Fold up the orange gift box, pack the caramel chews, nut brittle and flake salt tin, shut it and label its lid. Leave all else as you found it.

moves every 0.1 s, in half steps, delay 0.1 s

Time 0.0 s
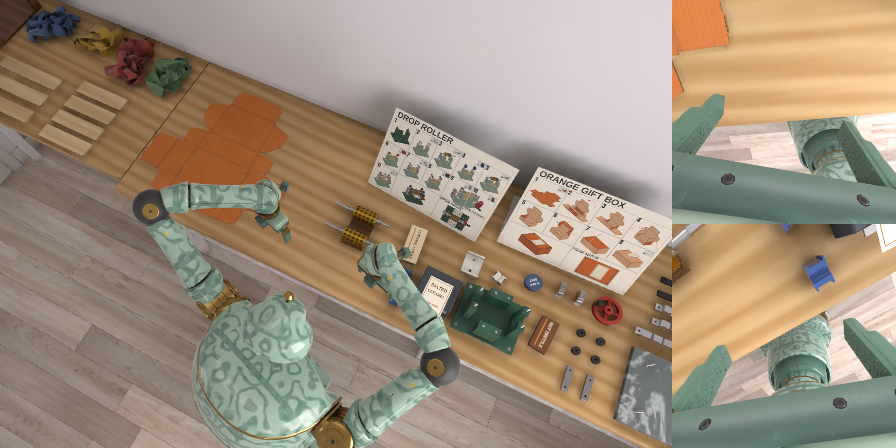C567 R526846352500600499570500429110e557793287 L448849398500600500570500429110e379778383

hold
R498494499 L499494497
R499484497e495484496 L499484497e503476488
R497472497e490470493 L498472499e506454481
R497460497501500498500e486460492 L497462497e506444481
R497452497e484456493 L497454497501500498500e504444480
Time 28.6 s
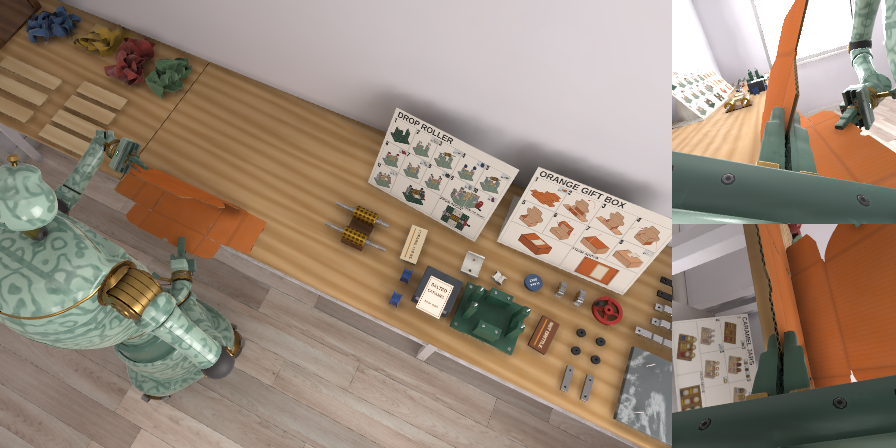C567 R364881402485511598507401513003e414846296 L338846448578490438452552430002e262858417

L482524466528506491500
L484526467530506491500
L484528467530506491500
L485530469527506492500
L487530470527504492500e499508473
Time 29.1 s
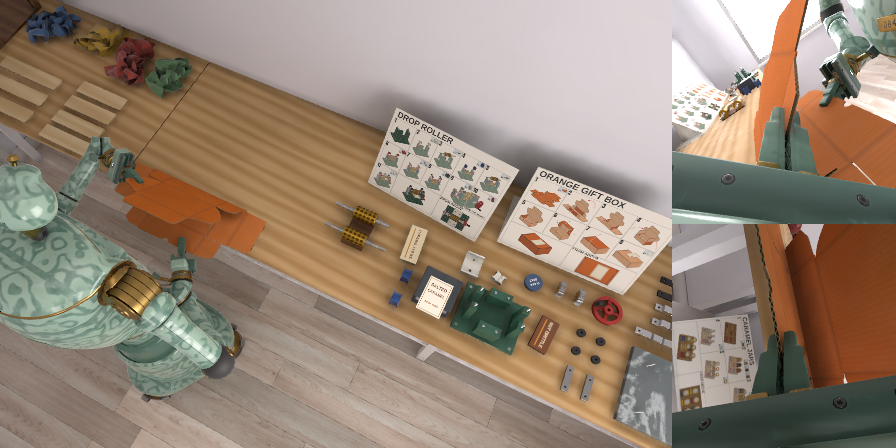C567 R364881402485512598507401513003e414846296 L334853439575500434455574450002e259860411

L488532473527504494500e503508473
L493522482516504498500
hold
L498506495
hold
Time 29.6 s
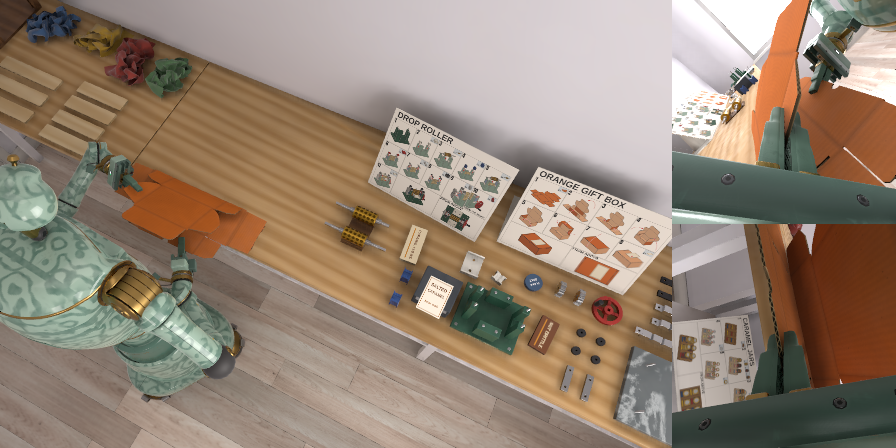C567 R364881402484512598507401513003e414845296 L332857436575505434460583461003e260862407

hold
L500504496
hold
hold
R503502503492504503500 L502498501490504507500
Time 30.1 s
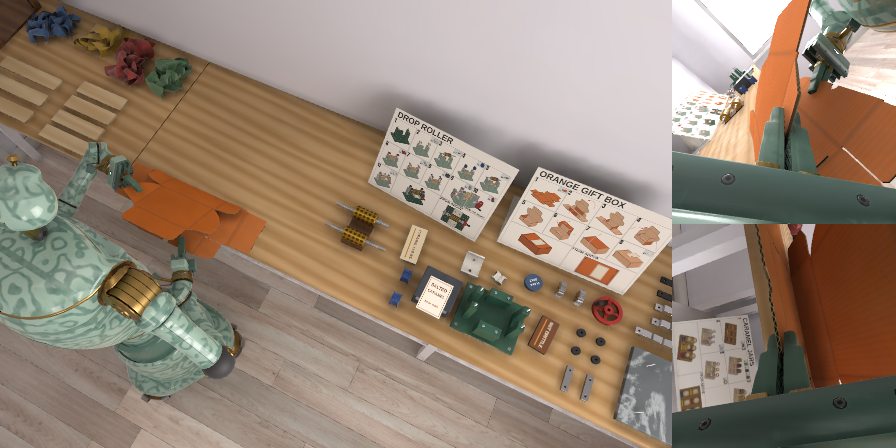C567 R364881402484512598507401513003e414845296 L332857436575506434459583461003e260862407

R503500503486504507500e500498496 L504490506485504509500
R504496506478504510500 L509482515477502512500
R506492507472504514500 L513474521470500513500
R507490510469502517500 L515470526468498514500
R508490512466502518500 L519470532468498514500
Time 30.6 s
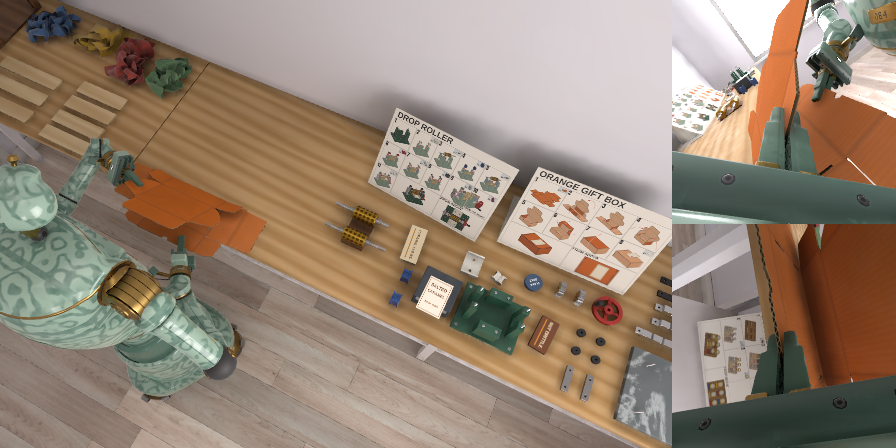C567 R365878403482529594516407532003e418843297 L335852440575499434453569445002e260860413

R509492515463502519500 L520472539466498513500
R510492517463502519500 L522474545466498513500
R512494523463502519500 L527476549465498515500
R514494528463502519500 L529478554465496515500
R517496531463502521500 L530482557467496516500e529484539
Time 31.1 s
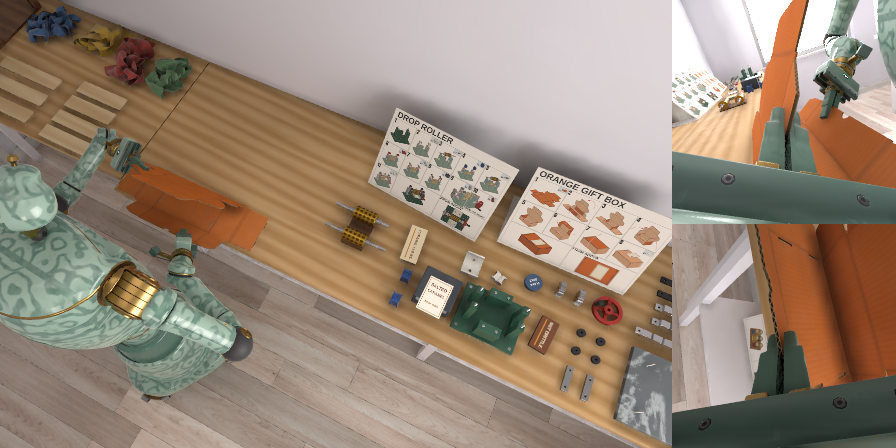C567 R367875408476555580530426560003e429839311 L341845452577489438448544427002e263856423

R517498531463500519500 L531484559467496516500
R518500534463500519500 L534486561467496516500
R519502537463502521500 L534490561467496516500
R519504537463502521500 L534494563467496516500
R521506537463502519500 L534496563467496516500
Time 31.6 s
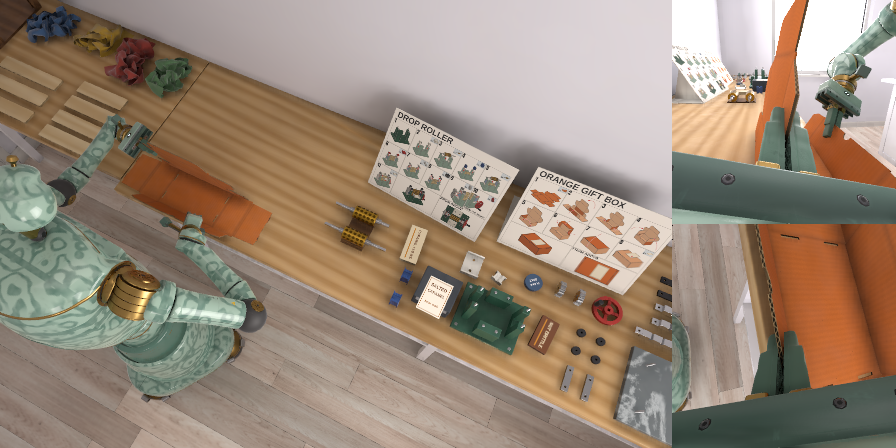C567 R371872416466572561539452578003e437834326 L348842467581483444446517417002e270851432

R521510537464502517500 L533500560469494517500
R520512535464502517500 L530502555470494518500
R519514532462502516500 L526504544477496514500e534478522
R518516528463502514500 L520504533483498510500e531482514
R515518522470502513500 L512504516490500507500e516490507
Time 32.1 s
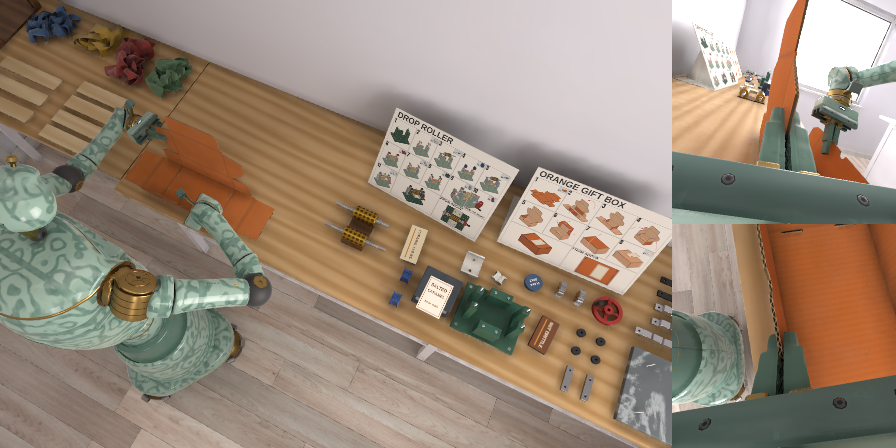C567 R375871424451581532544492589003e441825345 L355842481585480452449489415002e279843442

R511520516479502508500 L507502505496500505530
R509520510490502502500 L504502502
R506520507
hold
L498502505
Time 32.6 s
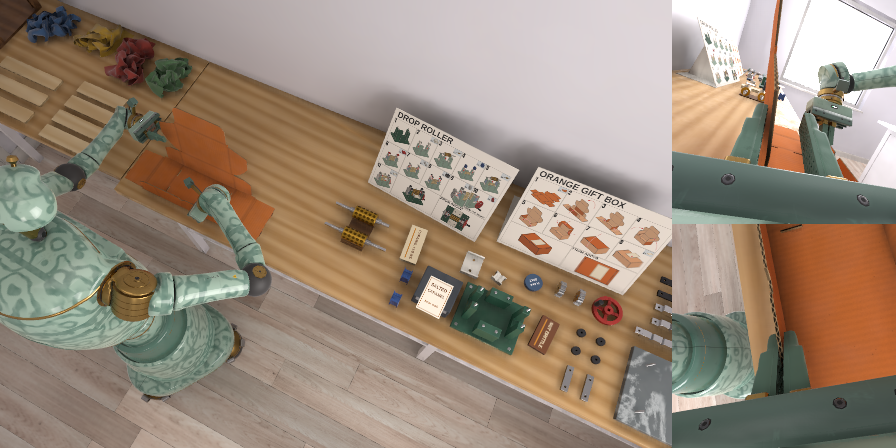C567 R376871425447581524545503589003e440824349 L355842481586480452449487415032e280842442

L476506516506498507500
L451510527514496517497
L435516533518496523500
L435522535521494527495
L455530533522494529500
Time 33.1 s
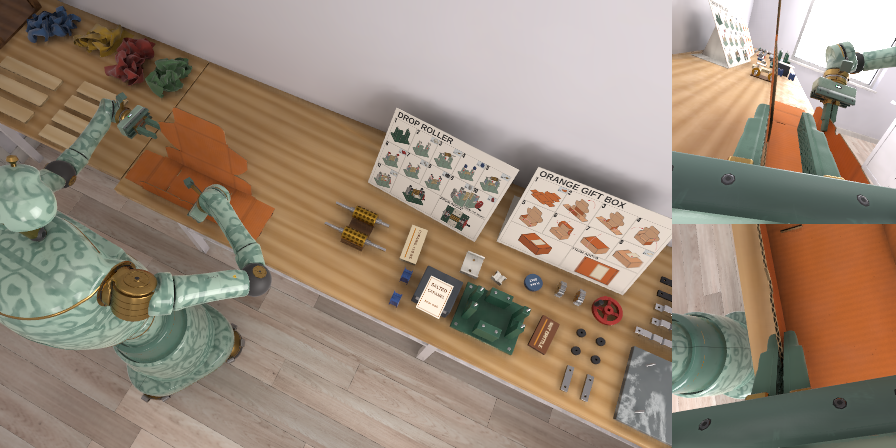C567 R376871425447581524545503589003e440824349 L342845488589501454455490411024e269841445

L477536527522494529493
L497540523523494528500
L506542520525494528493
L509544519525494528500
L512544518522494529497
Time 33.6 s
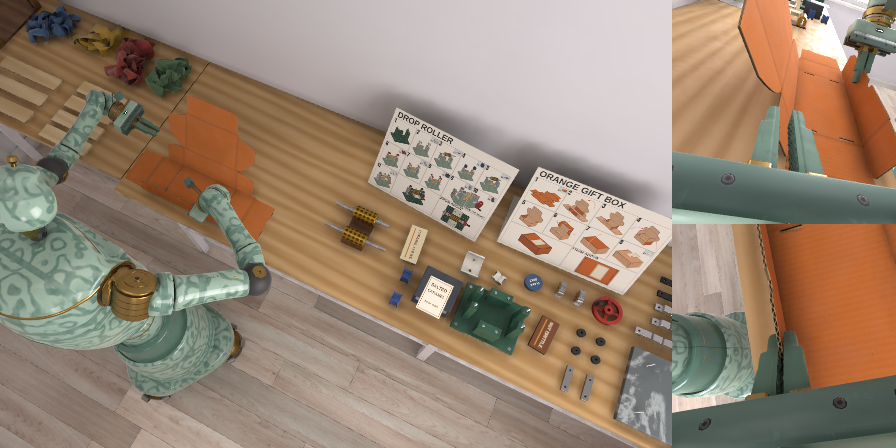C567 R376871425447581524545503589003e440824349 L340856493587534463461499408010e266839446

L515546515522494529500
L519548511525492528495
L527550499523492528500
L532552486521494527500
L537550470520494524500
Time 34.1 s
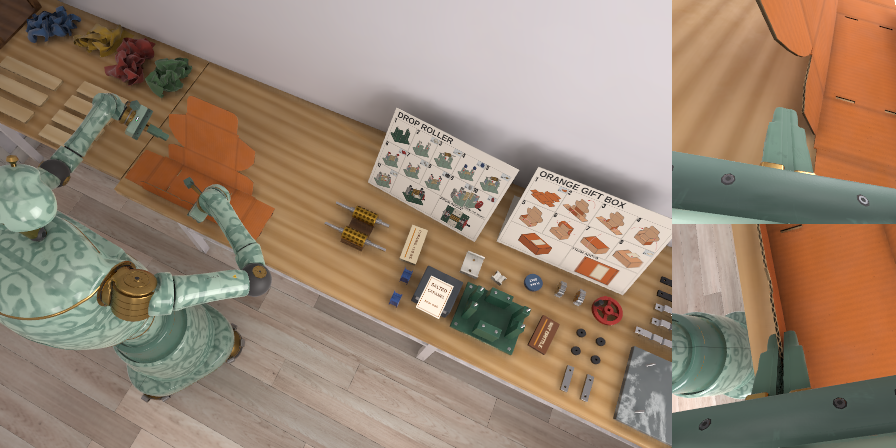C567 R376871425447581524545503589003e440824349 L346869494576562478466509406000e268842444

L532544457519494521500
L503528449521492522500
L479518438524492526500e455530458
L481510435525492526500e460526461
L491506435524494526500e474518469
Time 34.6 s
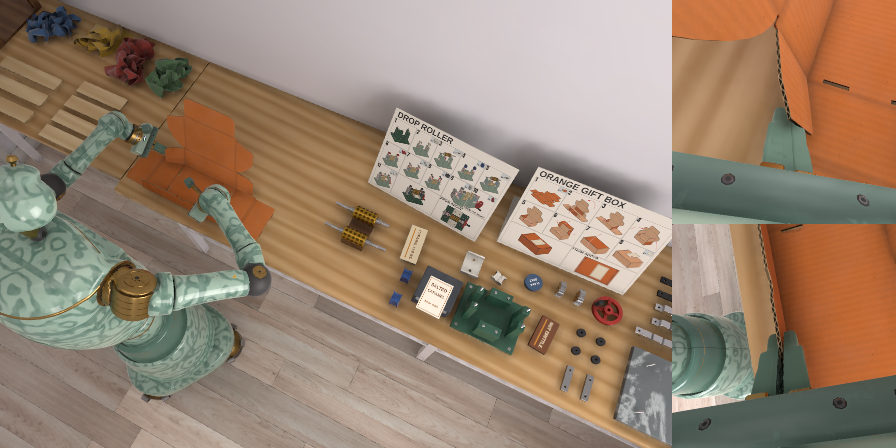C567 R376871426447581525546503589003e440824349 L346875479561580499469522407000e260849434

L507504440523496528500e499512482
L521502442520496529500e526510492
L542502449519496526500
L561500461517496521500
L571500483518494510500
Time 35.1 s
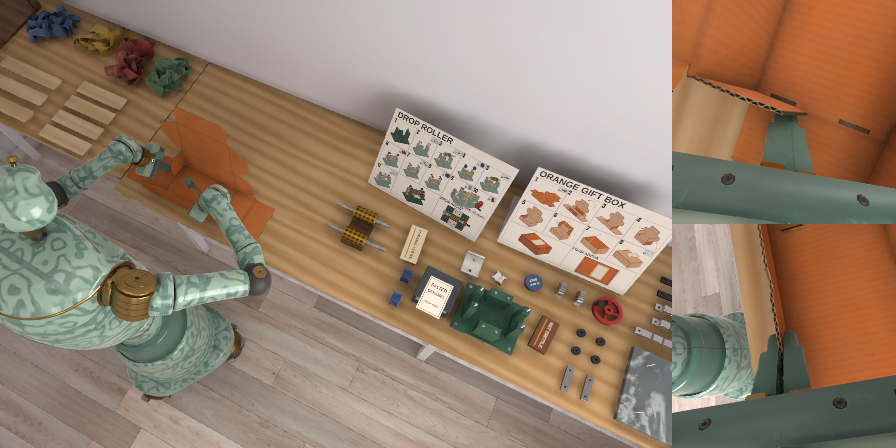C567 R376871426447581525546503589003e440824349 L354876465540590518467533411000e269852431

L572500501518492499500
L559500515517490490500
L543500521516488488500
L521500516510492491500
hold
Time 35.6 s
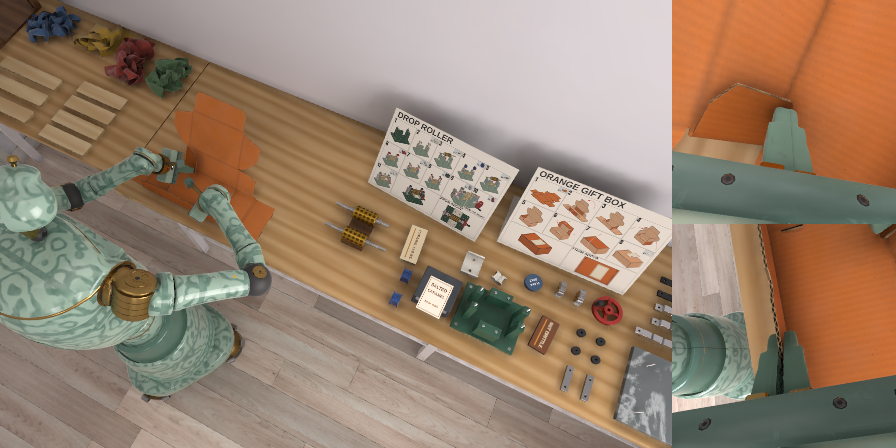C567 R376871426447581525546503589003e440824349 L367875467542584535477547415000e279853429

hold
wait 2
L501504503
L502506505
L501506507
hold
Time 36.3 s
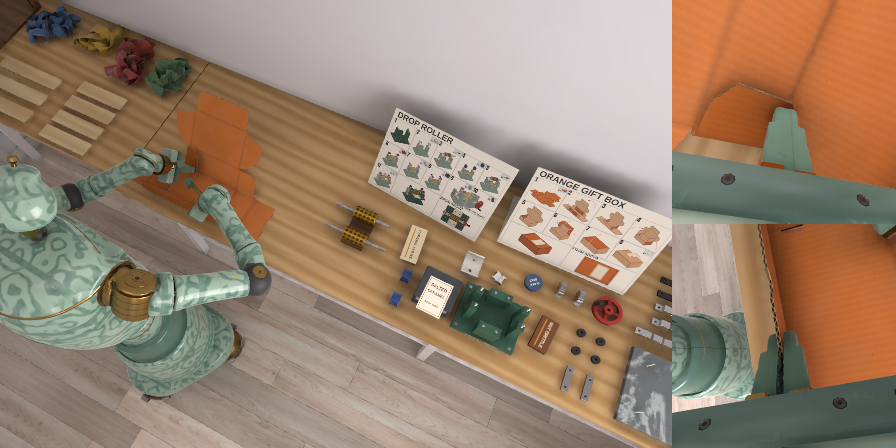C567 R376871426447581525546503589003e440824349 L368876467543583535477547415000e278853429

hold
L498500499
R503518503 L488486488494492499500
R503516503 L474470475486484496500
L460458467481476494500
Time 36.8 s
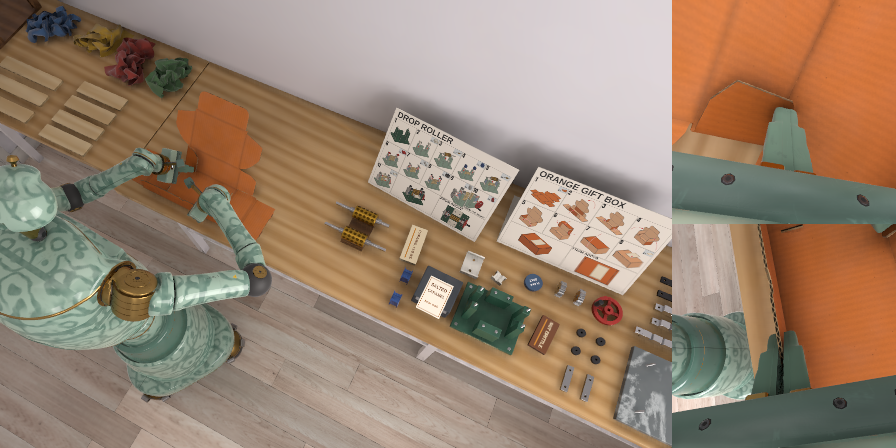C567 R376871426447581525546503589003e440824349 L366875466542584534480546413000e278853429

L447458461476472494500
L432470466476472494500
L416484476476472494500
L403496488476472494500
L396506498476472496500e436512466
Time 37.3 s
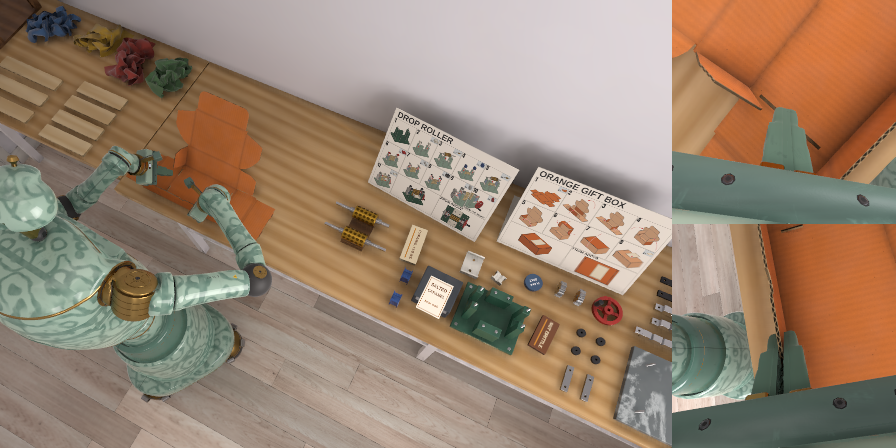C567 R376871426447581525546503589003e440824349 L347865457541587527507526404000e269859418

L396512507477474497500e430506469
L400516509478474495500e424500473
L414520482478474495500e428500460
L437522448478474495500e443504440
L478522431482480496500e475508437
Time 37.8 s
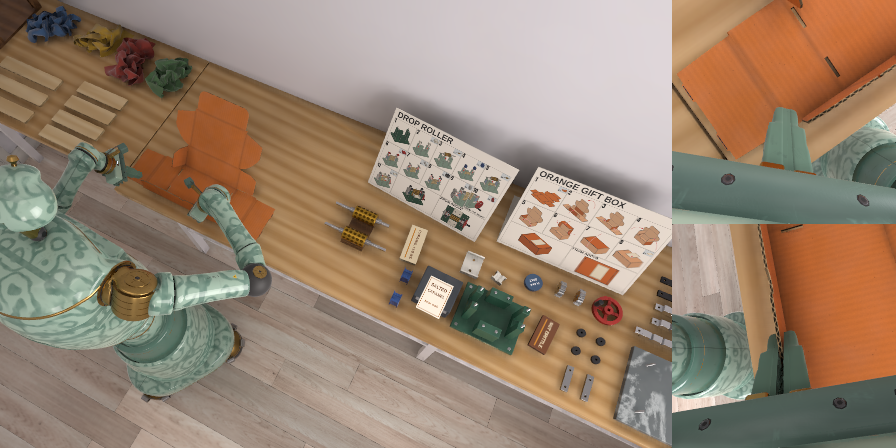C567 R376871426447581525546503589003e440824349 L322869454541590518532505405000e250860406

L516522435486484498500e510512448
L546520461488488501500e540512478
L560516493488490501500e560510509
L553508530482484501500e566504538
L542500553477478503500e566496558
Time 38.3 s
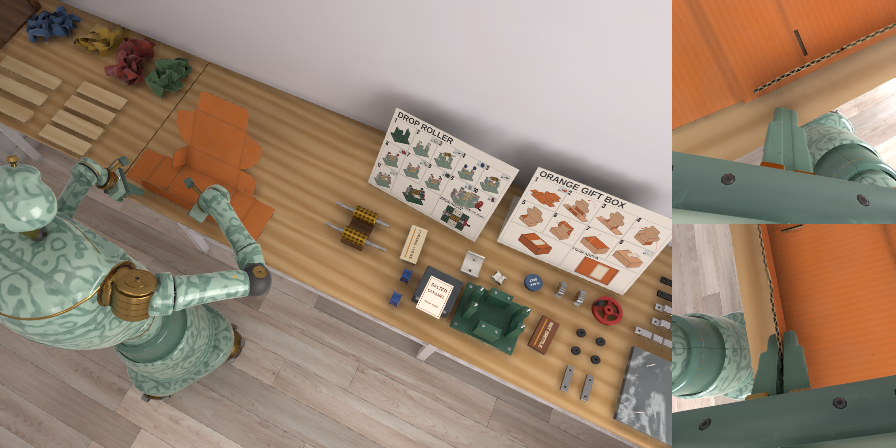C567 R376871426447581525546503589003e440824349 L330873444539591512544493411000e261863403

L547496551474476504500
R503516503499498497500 L557496534473476506500e558480567
L565494511475474507500e540474572
L564494493479472508500e529470568
L556496472478472510500e525474552
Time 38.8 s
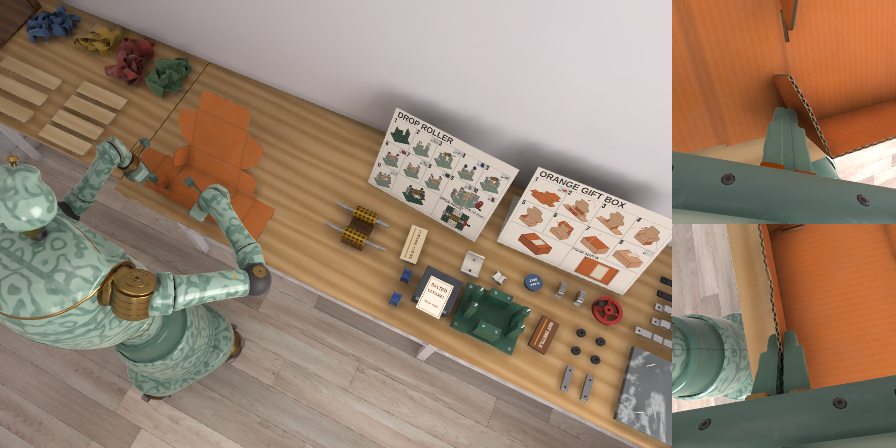C567 R376871426447581525546502589003e440824349 L344873453533595499565477428000e275857422

L543496456480474511500e517476545
L527498453482478512500e505476544
R503516499 L511500465487482510500e497478538
L503498499498486499500e490492513
L494496533513488490500
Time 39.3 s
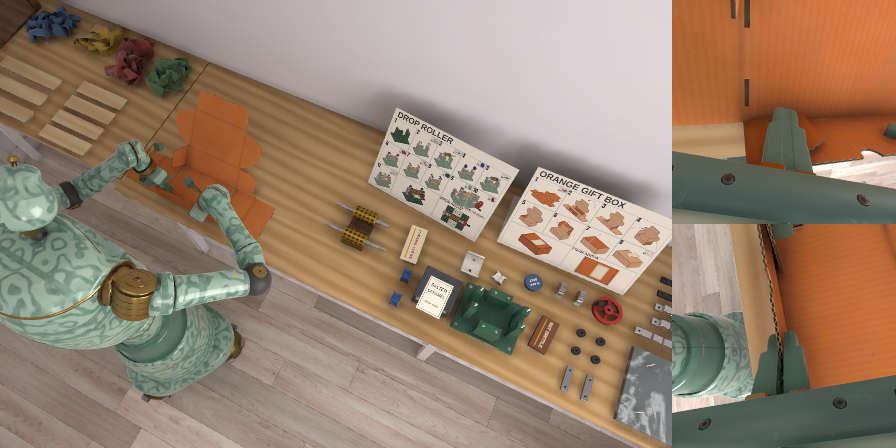C567 R376871426447581524544502590003e440824349 L352872444524597491581475447000e276851432

L475496552524488484500
L455498552530488482500
L439500543530486481500e421524452
R503514503 L432502531532486481500e408520442
R505506504494502499500 L425504513532486481500e394512434
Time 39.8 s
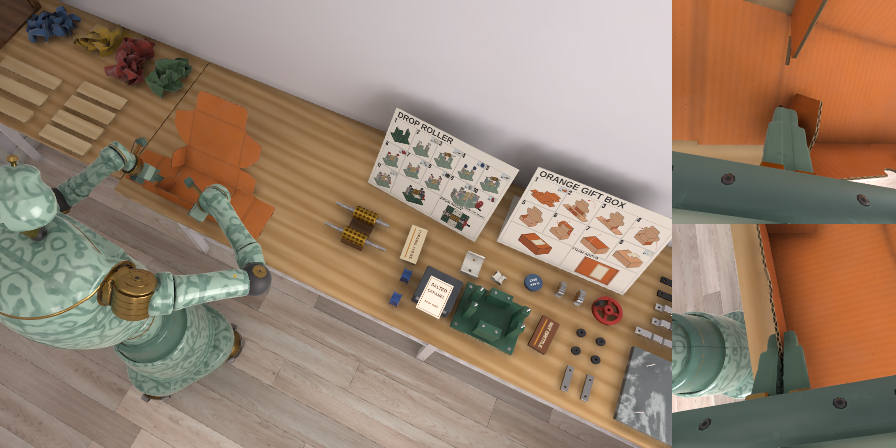C567 R376871426447581524545503589003e440824349 L341871455538591517583474451000e259856421

R504498506490502502500 L421506496532486481500e385502419
R506484507485502504500 L418508483531486483500e383492398
R506470507480500506500 L418510477531486483500
R507468510476500509500 L427516477532486481500
R506472511476500509500 L440520482532486481500
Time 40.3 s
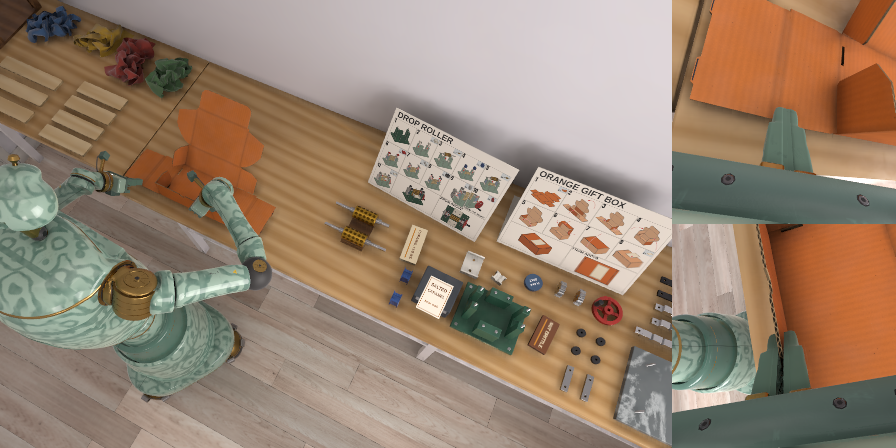C567 R377866427442580515544516588003e440820355 L320873452548574547585474454000e228852396

R506478511481500509500 L458520490529488484500
R505484509484500506500 L473520492523490488500
R502490505 L486514496514494493500
L495506498
hold
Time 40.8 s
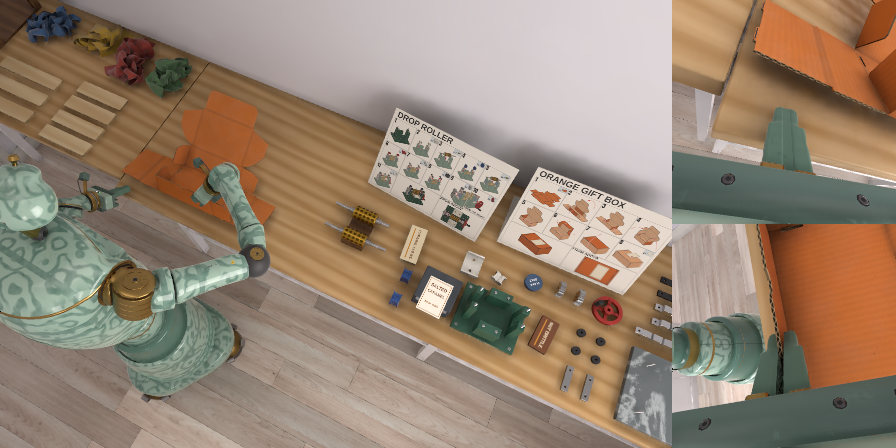C567 R378861430437578504542530585003e439817360 L312878450551557564586473456000e220846380

hold
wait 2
L501500498
L499498497
L499498497
hold
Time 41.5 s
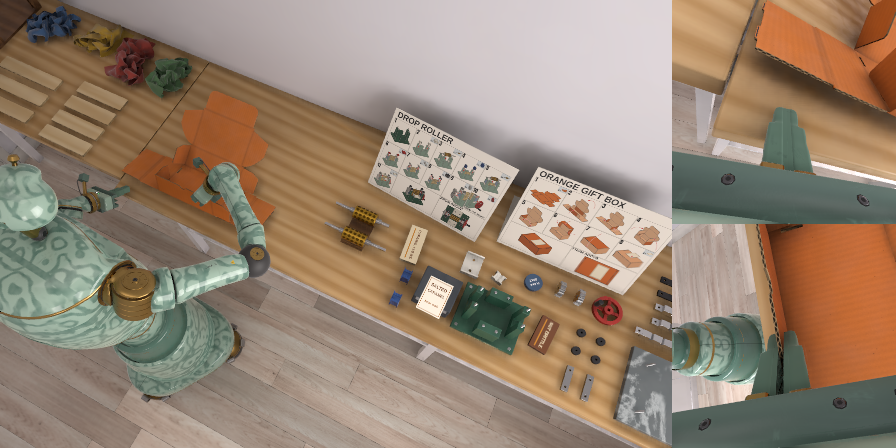C567 R378861430437578504543530585003e439817360 L312877450551557564586473456000e220846380

hold
L511500516501498498500
L520500535503498497500
L527500547505498498500
R501502498 L530498550503498497500
R498510495504502495500 L521488531493500495500
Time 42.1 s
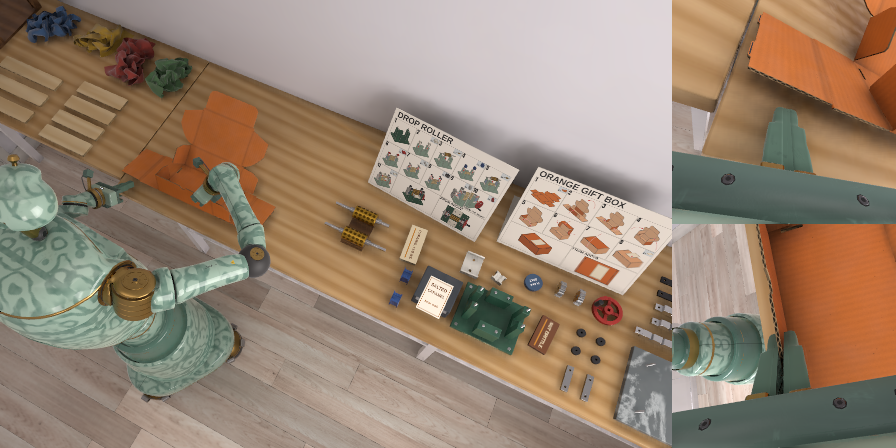C567 R378861430437578504543530585003e439817360 L316878456551555566586473457000e225850384

R495520491513502490500 L509476508484504493500
R493526486518500488500 L513456495479510493500e483486558
R494534484522498485500 L526442490480514491500e489486569
R495542487522498485500 L542438484482518490500
R495544487518496488500 L550442481485522489520
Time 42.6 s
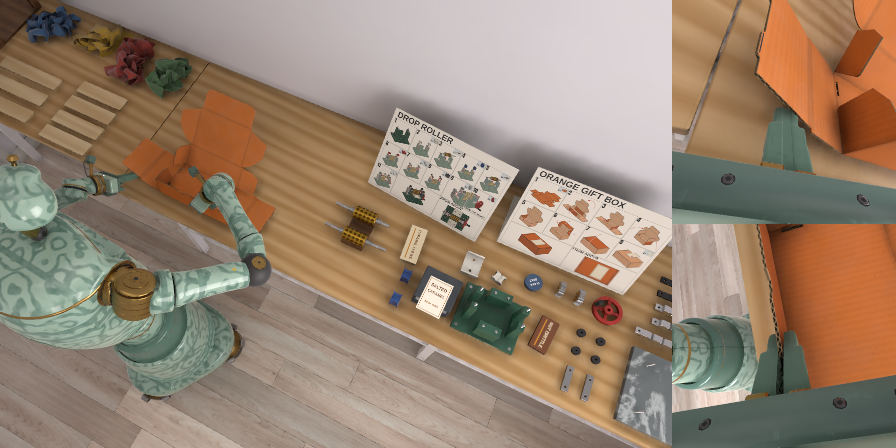C567 R377868428445581520547510588003e440822351 L322868459560560553580460455000e226850401

R496530489510496493500 L549456489485526489500
L544472504485528489540
L546486529486530487525
L552492551487530485530
L557496569489530484500e534476583
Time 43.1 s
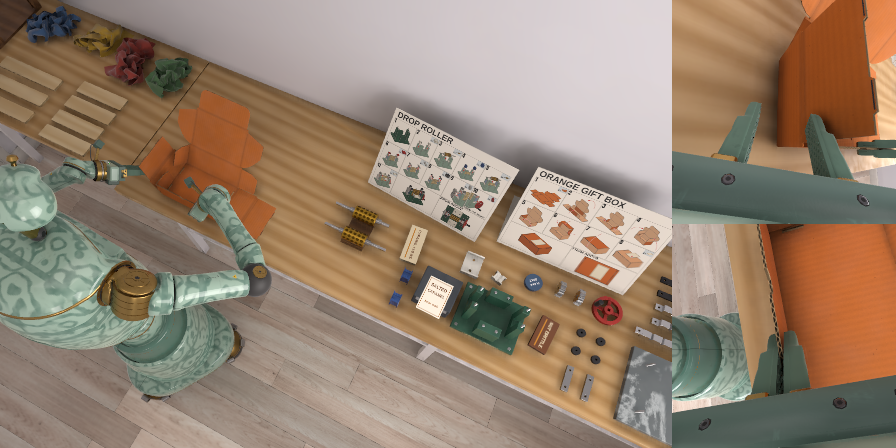C567 R376871427448581526547501589003e440824349 L335859460576559528563446443060e229844422

L560500577490530483520e551484573
L562508573493530482500e561494560
L560516561495530481514e572506545
L565516542498528479500e581516529
L568514523500526480504e588518519
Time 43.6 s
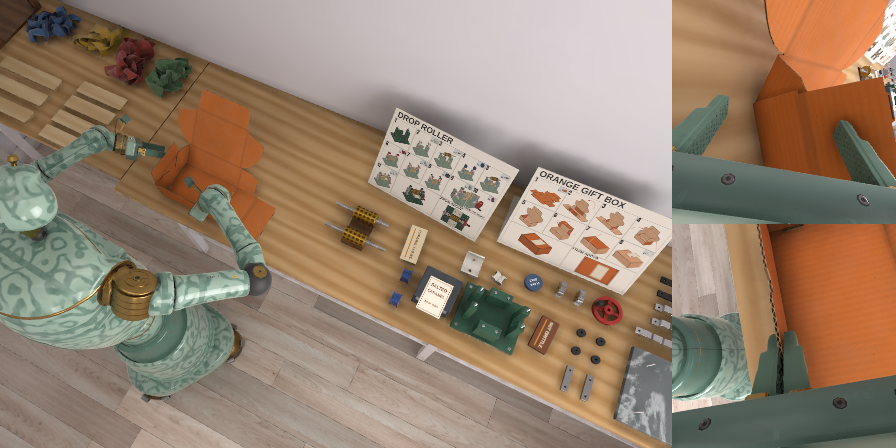C567 R376871427448581526547501589003e440824349 L351861478589546501535434433104e246844436

L563514506502526481500
L553514493503524479500
L546512479505522478500
L536508468506520481496
L515502461504510486500
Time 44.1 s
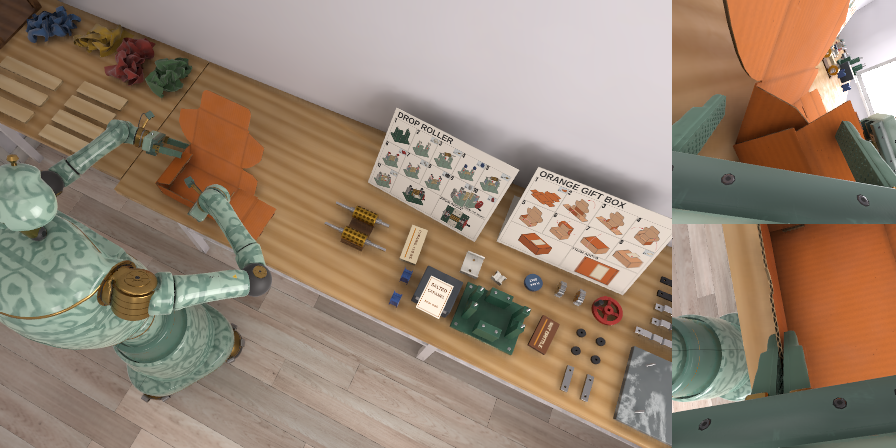C567 R377871427448581527547501588003e440824349 L365864477594526479502432427108e264848437

L495496461502498495489
L486494463502488510500
L486494468504482521489
L490500483508480526500
L499508493515482526489
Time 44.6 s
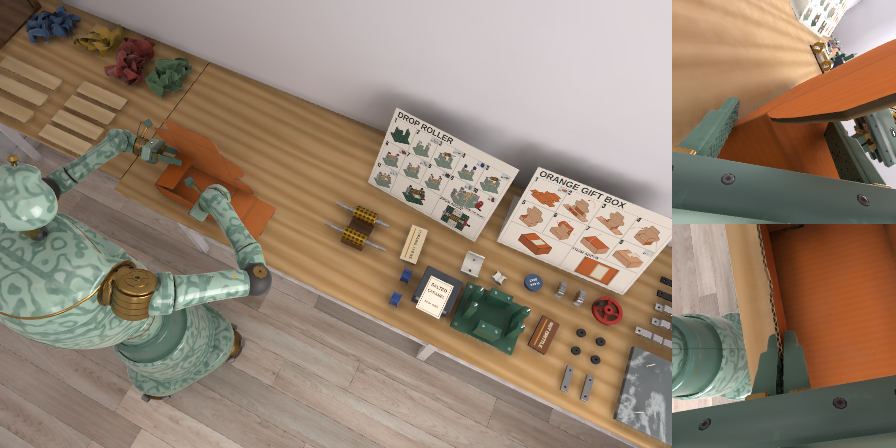C567 R376871426447581525545501589003e440824349 L363862469594532486511435425084e254849433

L504512502519484526500
L505514502519486526490
L503516508521486527490
L501514507524486526490
L494512508524486526490
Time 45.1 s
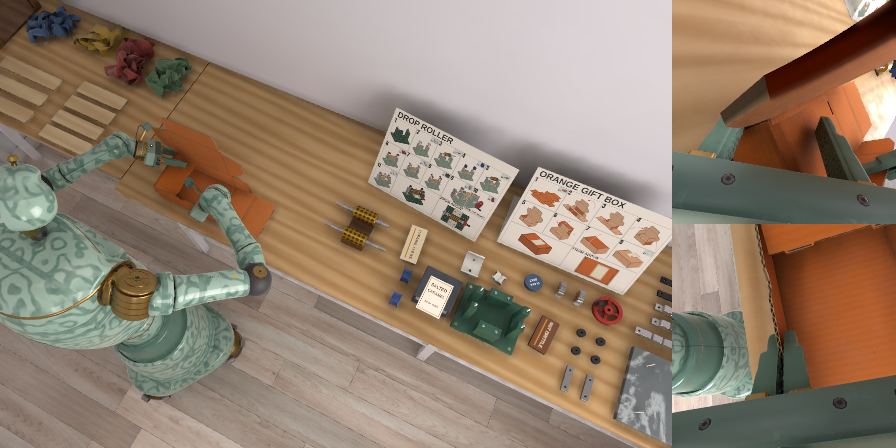C567 R376871426447581524544502590003e440824349 L363866472584554508537456418058e254847435

L489510506519486526490
L483510499512484527500
L479510489506482527497
L481510483500480524500
L485510480496478520495
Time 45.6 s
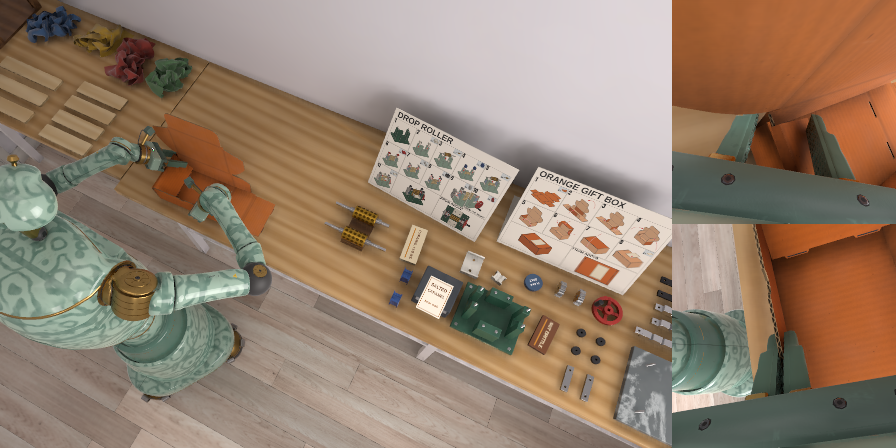C567 R376871425446581523543503590003e440823350 L360869472566570527556478420047e258848435

L490512483494478519500
L495516481494478519494
L497518481494478519500
L496522479492478518490
L498524479493476516490
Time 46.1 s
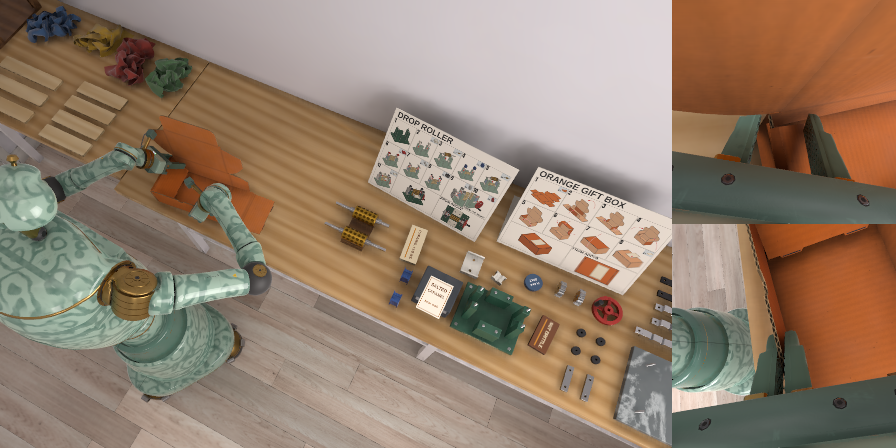C567 R376871425446581521542504591004e440823349 L357870471547580538573489433039e266850433

L500524480493474516500
L503522484494474515493
L501518487492476514490
L500516491494480513500
L498512495498486510490
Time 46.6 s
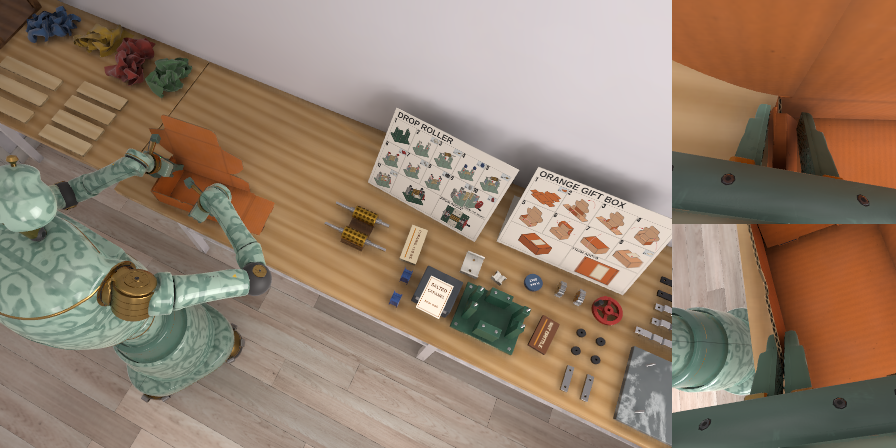C567 R376871425446581522542504591004e440823349 L355873470525585546587501451026e277853429

L493504501501492507485
L495504498500496504500
L497516497
L499526497502500505500
L499534497
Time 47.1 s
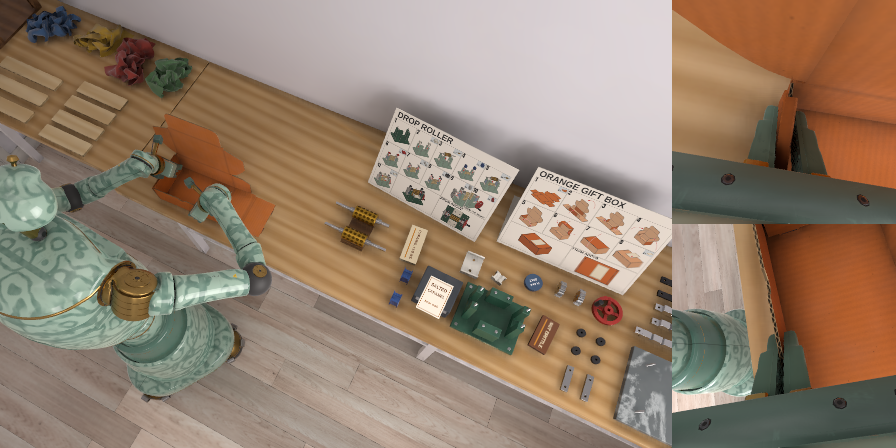C567 R376871425446581523543503590003e440823349 L354874470520586547589504455014e278853429

L499538497500500504494
L499532497
L499532497500498504505
L502532496497498501500
L503532497495500496500
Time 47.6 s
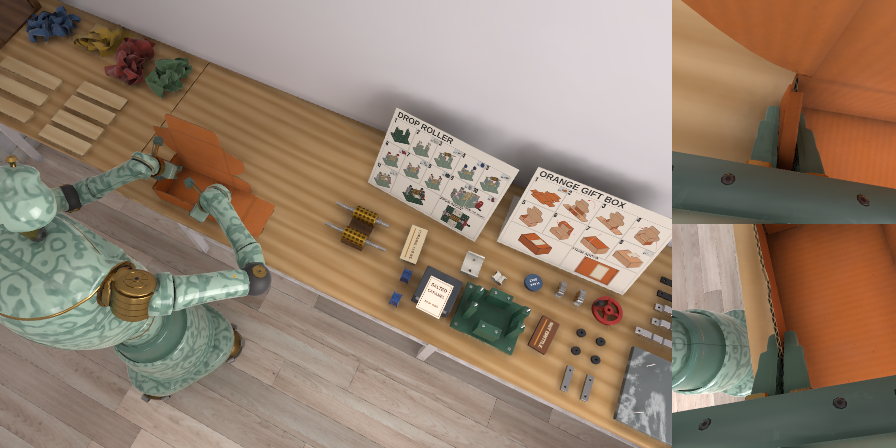C567 R376871425447581523543503590003e440824349 L354877470520586546589503455016e277853428

L504526500501498494500
hold
hold
hold
hold
R501514507499500497500 L492504499507492499507
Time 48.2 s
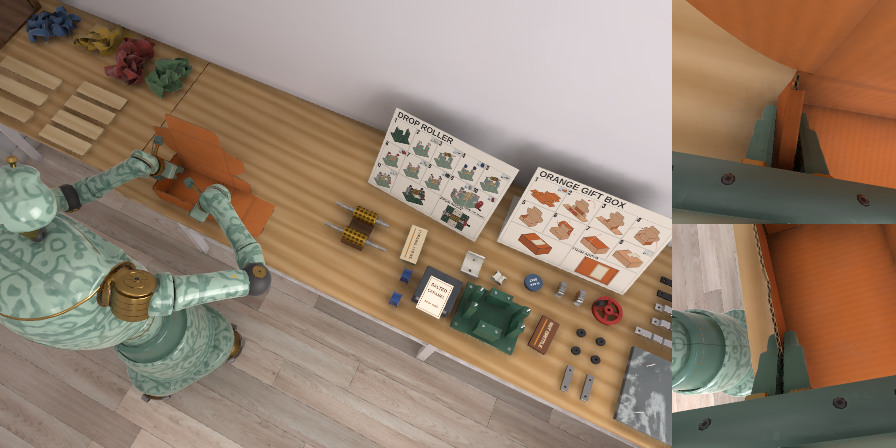C567 R376871425447581523543502590003e440824349 L354877469523588542589499454017e277853429

R501514507499496497500 L486486496507488499500
L488484497510490502500
L493488501510496507485
L496496505506498507500
L496500505505498504500
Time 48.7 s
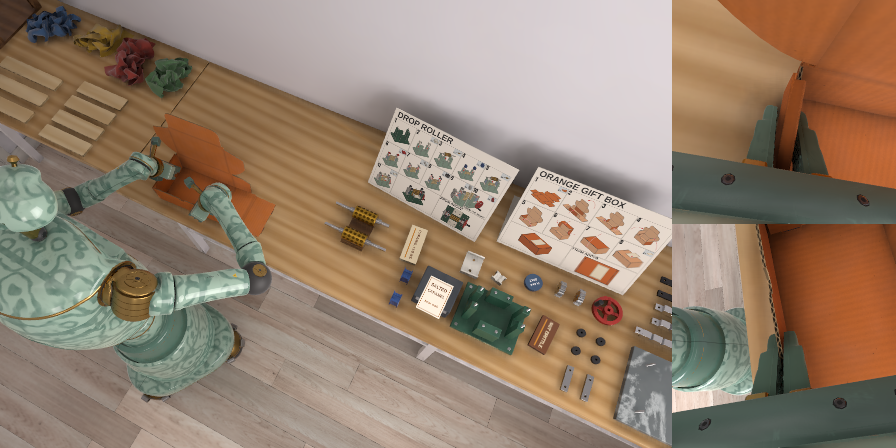C567 R376871426446581522541502591003e440824350 L353875468518587546591504459011e278855426

L496510505
L497522503
L496532505503498503497
L496538505
R501514503498500499500 L494538504500498509500
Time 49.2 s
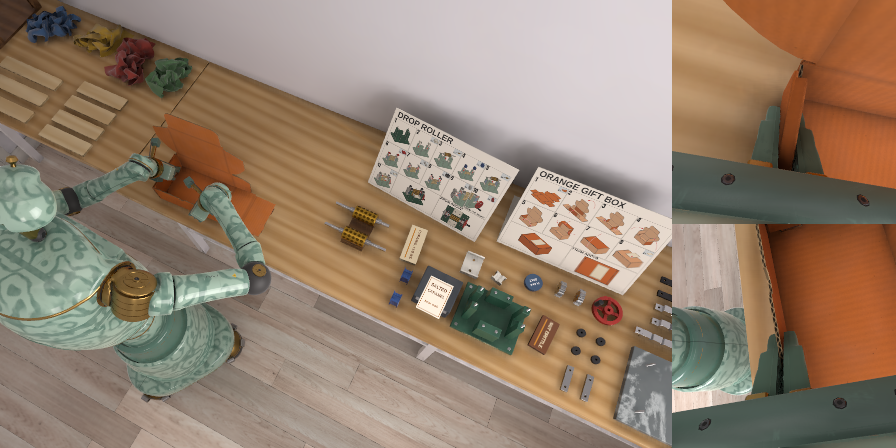C567 R376871426446581522541502591003e440823350 L353876469520585548591502459010e276854426

L495534502499498508506
L497534503497498501500e489500504
L499532502497498497500e482498507
L500528504500498496500e481500505
hold
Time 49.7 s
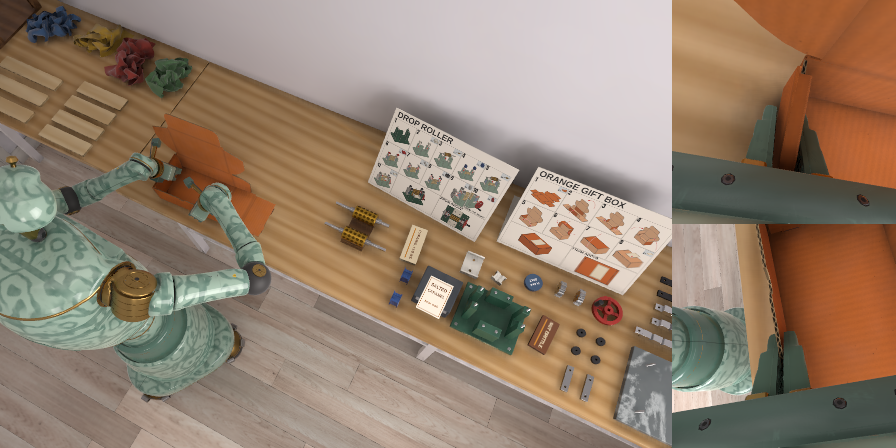C567 R376871426446581522541502591003e440824350 L353877468520588544591499459016e276854427

hold
hold
hold
hold
R500502504500500500500
hold
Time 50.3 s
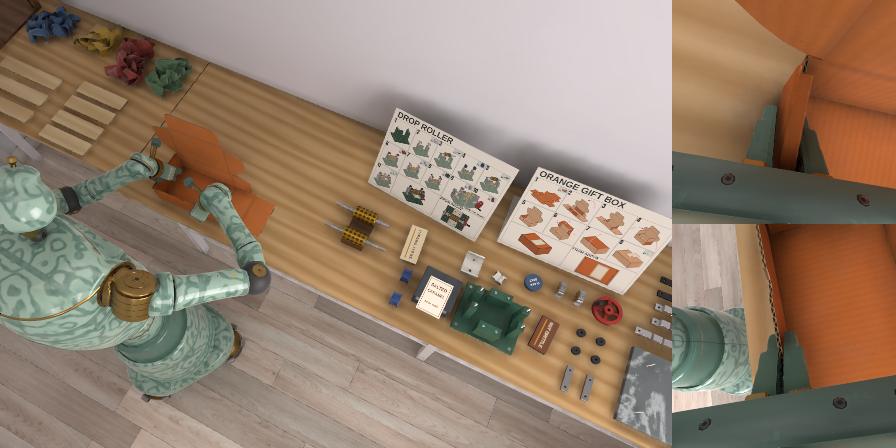C567 R376871426446581522541502591003e440824350 L353878468520588543591499459016e276854427

hold
hold
R501502503
hold
hold
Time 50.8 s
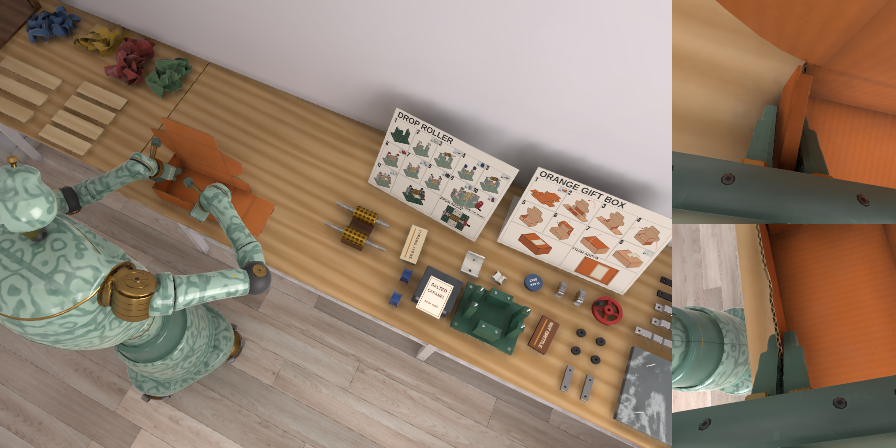C567 R376871426446581523540501591003e440824350 L353878468520588543591499459016e276854427

hold
R500502504500500500527 L499518508505500498484
R504498502 L499512508
R519480495498502499500 L499510506
R538458488
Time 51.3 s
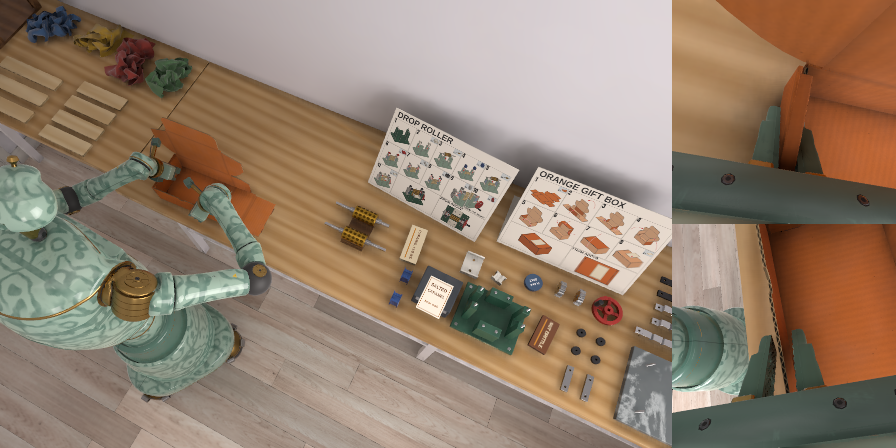C567 R377870425447582522541501591030e441822349 L353878468520588543591500459009e276854427

R557442486499502502500
R572438490501502503488
R590460505505502502500
R604488517507502503484
R609502526508504506500
